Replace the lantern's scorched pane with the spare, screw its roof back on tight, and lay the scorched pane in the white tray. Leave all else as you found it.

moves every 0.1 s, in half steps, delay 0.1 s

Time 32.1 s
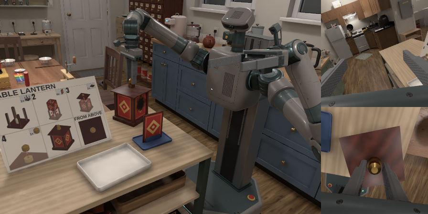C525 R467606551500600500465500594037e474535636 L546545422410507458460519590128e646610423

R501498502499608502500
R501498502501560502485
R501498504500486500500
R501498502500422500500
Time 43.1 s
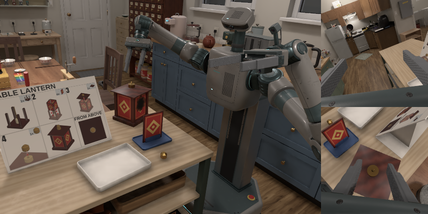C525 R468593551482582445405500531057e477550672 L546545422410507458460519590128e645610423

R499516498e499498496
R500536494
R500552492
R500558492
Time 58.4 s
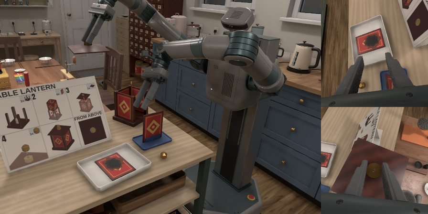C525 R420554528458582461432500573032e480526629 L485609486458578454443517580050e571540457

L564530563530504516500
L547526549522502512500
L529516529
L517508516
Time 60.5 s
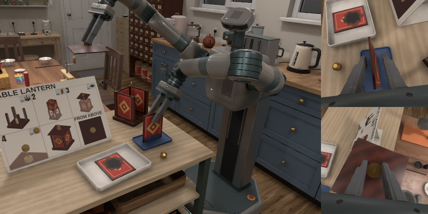C525 R420554528458582461432500573032e480526629 L494630495450580466444500583008e571552449

L502498499500500500500
hold
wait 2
L504476499
L504454501
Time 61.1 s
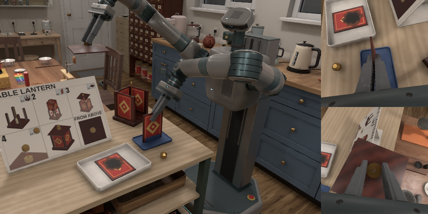C525 R420554528458582461432500573032e480526629 L494629495450580466444500583004e571552449

L503430503500498500500
L500420508500496500500e511452518
L491410526500488500500
L484406546502480499500
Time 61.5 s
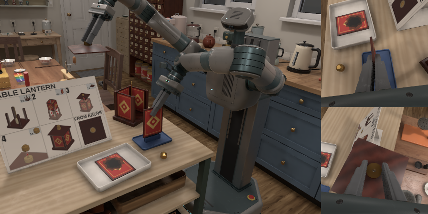C525 R420554527458582461432500573032e480526629 L494620496450580466443500582004e573545452

L478400567502472499500
L473398581501468498500
L472400589499466498500
L469404594499468498500e443440627
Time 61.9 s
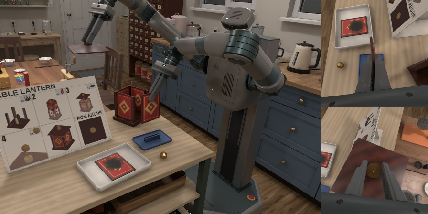C525 R420554528458582461432500573032e480526629 L490605505456580460432500573004e566535466

L469410601500470500500
L466418606502474499500
L463428609502480501500
L461440609501484502500
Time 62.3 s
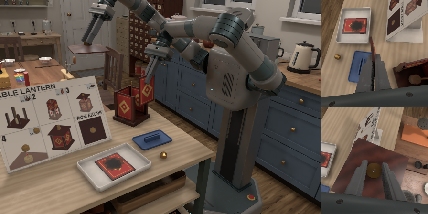C525 R420554528458582461432500573032e480526629 L484590523465581453420501560004e557527487

L464456600501488502500
L470470585
L480492562
L489510541501498502500
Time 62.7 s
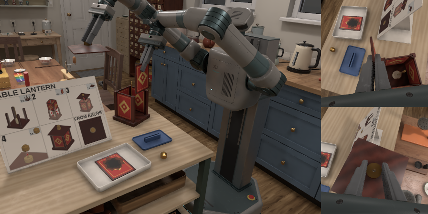C525 R420554528458582461432500573032e480526629 L479585537468581451417500556004e552526503

L495526520
L500532508
L503526503500500500500
L502514501
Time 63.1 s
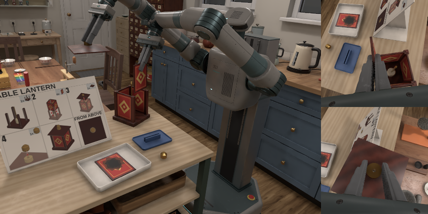C525 R420554527458582461432500573032e480526628 L477589540468581451417500555004e550528505

hold
hold
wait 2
L504500499
L503502497
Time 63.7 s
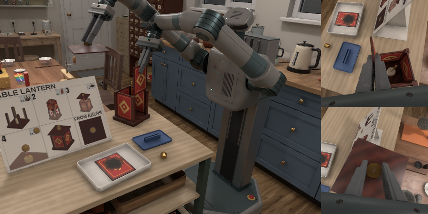C525 R420554528458582461432500573032e480526629 L477590540468581451417500555004e549528505

L503504497
L503506497
hold
L501502498
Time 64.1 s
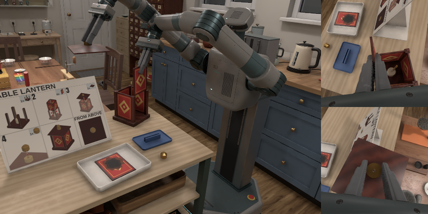C525 R420554528458582461432500573032e480526629 L477591540468581451417500555004e549529505

hold
hold
L504500499
L504502499
hold
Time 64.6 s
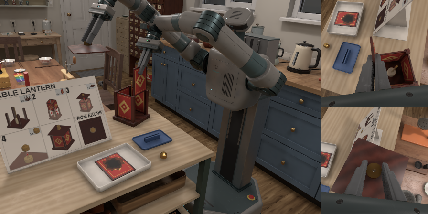C525 R420554528458582461432500573032e480526629 L477591540468581451417500555004e549529504

L504502501
L505502503498500501500
L506502505
L505502503497500503500
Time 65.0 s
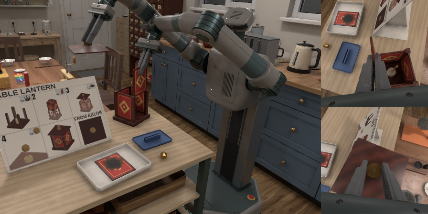C525 R420554528458582461432500573032e480526629 L477592540468581451417500555004e549529505

hold
hold
L504498499500498500500
hold
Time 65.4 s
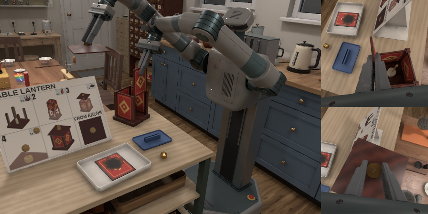C525 R420554528458582461432500573032e480526629 L477592540467580450417500555004e549529505

hold
hold
L504514501
L505532503499502502500
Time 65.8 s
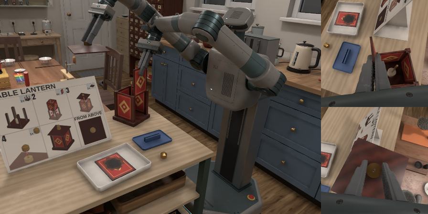C525 R420554528458582461432500573032e480526629 L477592540468580450416500554004e548529505

L505558503
L504574501
L504588501
L504594501500500500500
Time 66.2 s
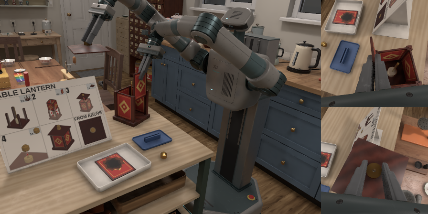C525 R420554528458582461432500573032e480526629 L477601541466579449417500555004e546533505

L504596501
L504594501
L504580501
L504564499
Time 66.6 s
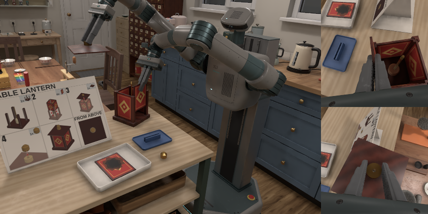C525 R420554528458582461432500573032e480526629 L477616541467579449416500555004e541541505

L504550499
L504538501
L504524501
hold
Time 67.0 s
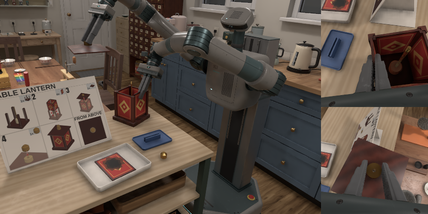C525 R420554528458582461432500573032e480526629 L477625541467579449416500555004e539544505

hold
hold
hold
L502498499500500500526
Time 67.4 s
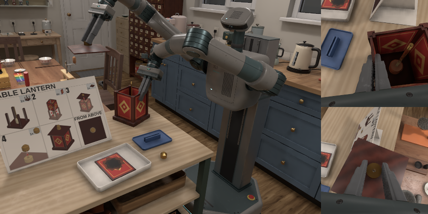C525 R420554528458582461432500573032e480526629 L477626541467579449416500555007e539545505

hold
L502498499
hold
L504484499
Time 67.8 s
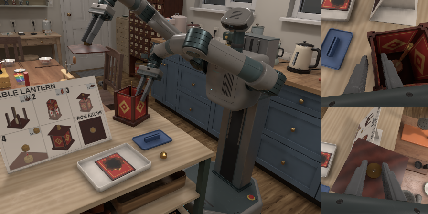C525 R420554528458582461432500573032e480526629 L477626541467580449416500555030e539545505

L504456499
R516496506501494502500 L506420498500502500500
R537496514499486502500 L509388495500504500500e535440492
R568500526498474501500 L523382485501514502520
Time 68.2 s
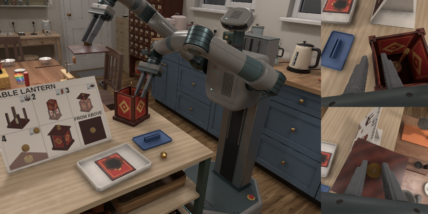C525 R422554529459581459429500570032e480526630 L478614540466580450417500556030e542540504

R596510539500462500500 L544398471499526504500
R616530548499456498500 L563424459499540504500
R623554550499458498500 L575450449499548504500
R623578550501462498500e490550603 L578464444499550504500
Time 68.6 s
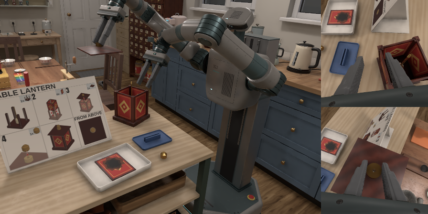C525 R437558535467581452417500556032e479530645 L485603535456579456428499569050e553530491

R616594550501468498500e492552594 L580470446499550504500
R612602549501470498500e494554587 L581472448499550504500
R607608548501474498500e494558579 L583472449499552504500
R600604544501476498500e495556568 L583474449499552504500
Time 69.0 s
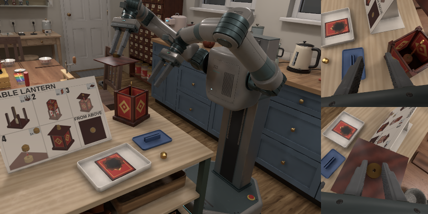C525 R454573542476581447409500541032e478538660 L497598527444577470450497587050e567528471

R588596539501480498500 L583474447499552504500
R571580530499484498500 L583474447499550504500
R550566521 L583474449500550506500e636544378
R531554512500494500500 L586474450500550506500
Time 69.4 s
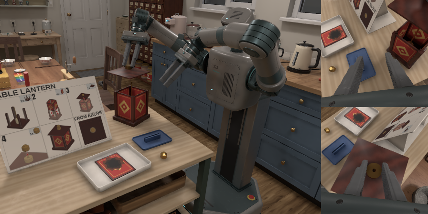C525 R465587547481581445406500533032e477545669 L509595519435575486476497597050e586533451

R517548508 L586474450500552506500
R509536504 L588474450499552504500
R504522501 L588474450499552504500
L588472450497552505500e664584428
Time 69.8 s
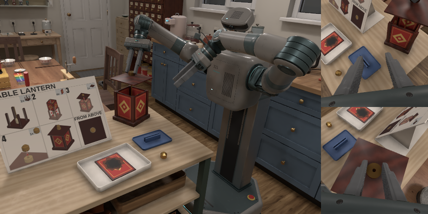C525 R467594548482581445405500532032e477549670 L523591511432573505504497600050e611543435

L588472450499552504500e664588440
L588472452500552506500e658590457
L588472452500552506500e649592468
R502498501 L584474453500548506500e632584481
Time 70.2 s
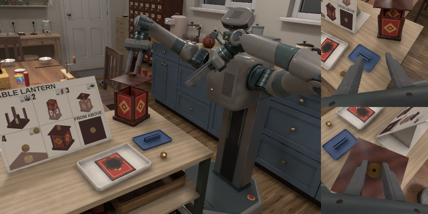C525 R467595548482581445405500532032e476549670 L536587503434571523531498595050e636557426

L577476457499544504500
L565480465499538504500
L552484472499532502500
L539488483499522502500
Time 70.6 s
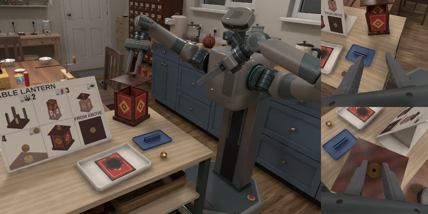C525 R467595548482581445405500532032e476549670 L547584497438569537551500586050e652567425

hold
L512496497500506500500
hold
hold
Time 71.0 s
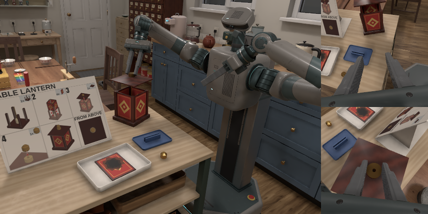C525 R467595548482581445405500532032e476549670 L550583495440569540556500583050e655569425

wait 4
R501496502 L501498504
R499498504
hold
R501498504
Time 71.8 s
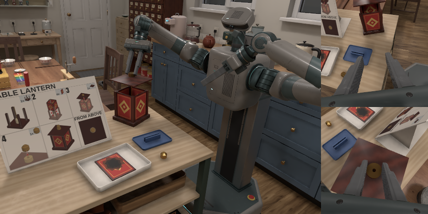C525 R467595548482581445405500532032e476549670 L549583496440569540556500583050e655569425

hold
L501498502
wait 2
R500498500
R500500500
R500506500
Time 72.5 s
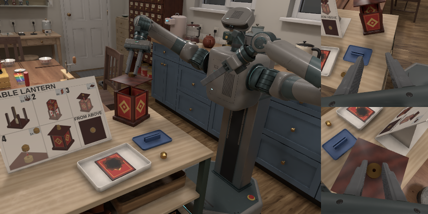C525 R467595548482581445405500532032e476549670 L549583496440569540556500583050e654569425

R502510501
R502512501500498500500
R502512501
R502512501
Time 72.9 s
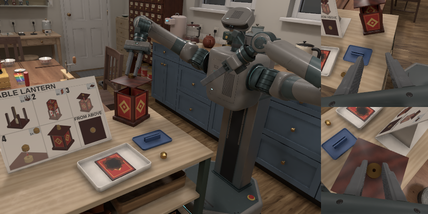C525 R467597548482582445405500531032e476550670 L549583496440569540556500583050e654569425

R502512501500500500500
R502512501
R503514503
R503514503
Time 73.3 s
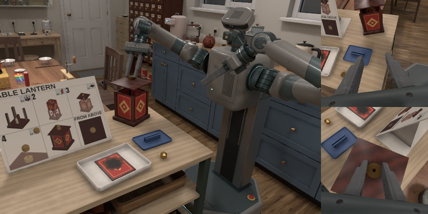C525 R467599548482582445405500531032e475551670 L549583496440569540556500583050e654569425

R501514502
R501512502
R501516502e499502498
R501498502e499500496
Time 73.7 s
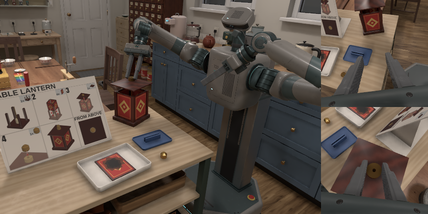C525 R467600548482581444405500531032e475552670 L550583496440569540556500583050e654569425

hold
hold
hold
hold
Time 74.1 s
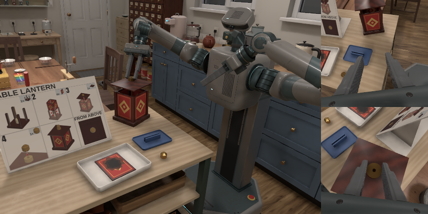C525 R467600548482582445405500531032e475552670 L549583496440569540556500583050e654569425

hold
R503498503
R503500503
R501500504
hold
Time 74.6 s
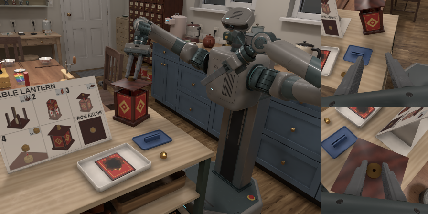C525 R467600548482581445405500531032e475552670 L549583496440569540556500583050e654569425

R499500502
hold
R499496498
R503496495
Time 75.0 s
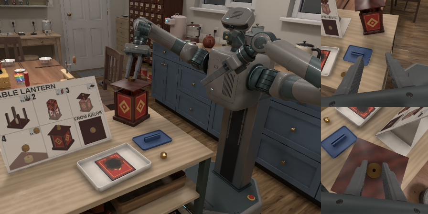C525 R466601548482582445405500531032e475552670 L549583496440569540556500583050e654569425

hold
R506498498
R507496502
hold
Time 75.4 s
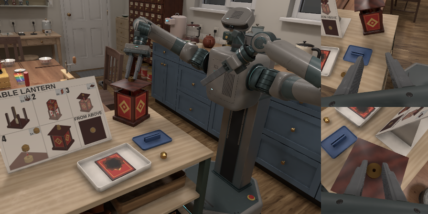C525 R467601548482582445405500531032e475551670 L549583496440569540556500583050e654569425

R505498503
R503498503
hold
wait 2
R502500501
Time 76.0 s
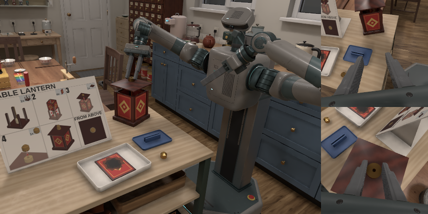C525 R467601548482582445405500531032e475552670 L549583496440569540556500583050e654569425

R502504501
R502508501
R502512501
R502514501
R502514501
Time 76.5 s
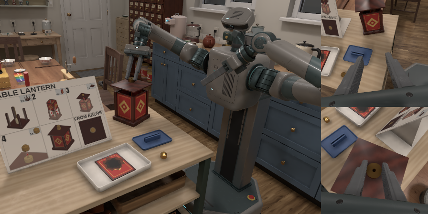C525 R467602548482582445405500531032e475553670 L549583496440569540556500583050e654569425

R502512501
R502512501
R502512501
R502514501
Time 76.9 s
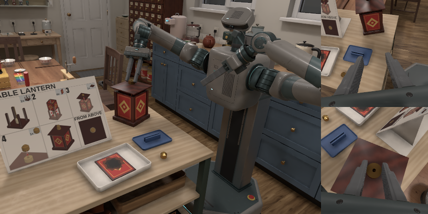C525 R467605548482582445405500531032e474554670 L549583496440569540556500583050e654569425

R502514501
R502514501
R502514501
R502514501
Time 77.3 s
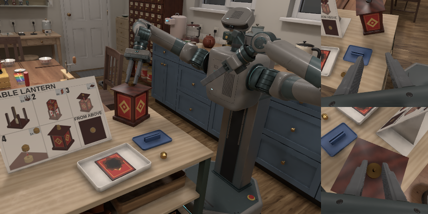C525 R467608548482582445405500531032e474555670 L549583496440569540556500583050e654569425

R502510501
R502506501
hold
hold
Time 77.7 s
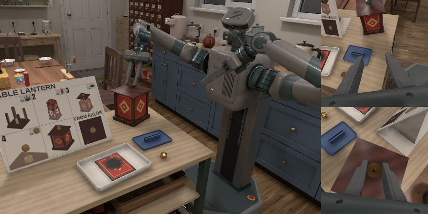C525 R467609548482582445405500531032e474556670 L549583496440569540556500583050e654569425

R502500501500500500524
hold
hold
hold
R501496502
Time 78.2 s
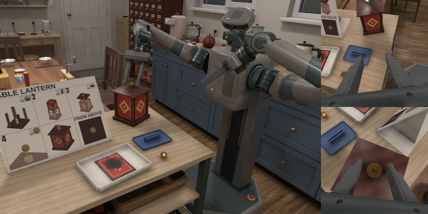C525 R467610548482582445405500531056e474556670 L549583496440569540556500583050e654569425

R501474504e504488501
R504446505e511474501
R512422497502492501500
R524414481505484503500
R535442455510472505500
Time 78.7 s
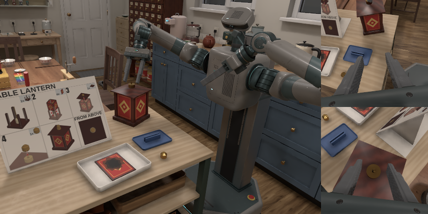C525 R467602548483582445404500530056e475551669 L549583496440569540556500583050e654569425

R543480432515462508500
R547514416517456510500e477464390
R549530409518452512500
R551536408515452510500
